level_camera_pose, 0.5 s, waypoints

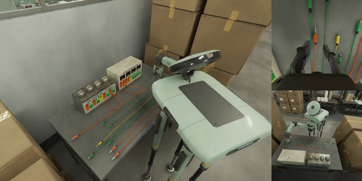R 248 887 1193, 5 100 6, 76 0 -66, 41. Base. Camera 952, 2 67 75, 100 -3 0
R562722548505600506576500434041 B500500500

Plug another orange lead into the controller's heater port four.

R563732549500600500575500434023
